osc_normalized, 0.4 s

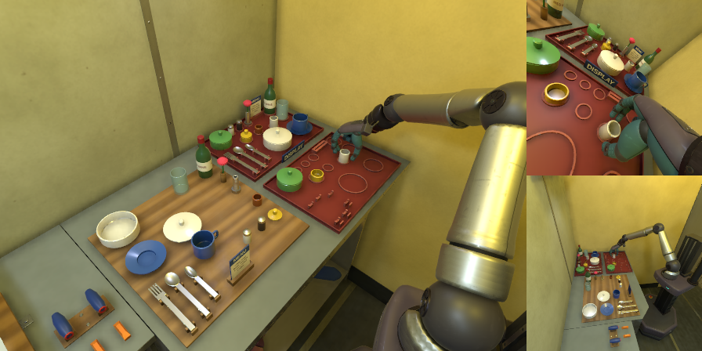R 349 -537 39, 2 2 -100, 94 -35 1, 47, tips 14 16 125, 24 77 125, 6 78 125, -10 40 65, -22 39 59. Base. Camera 256 357 707, 29 -69 -67, -92 -40 1

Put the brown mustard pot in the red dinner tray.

[0.161, 0.268, 0.182, -0.002, 0.006, 0.007, 0.02, 0.000, 0.000, 0.000, 0.000, 0.000, 0.000, 0.000, 0.000, 0.000, 0.000, 0.000, 0.000, 0.000, 0.000, 0.000, 0.000, 0.000, 0.000]
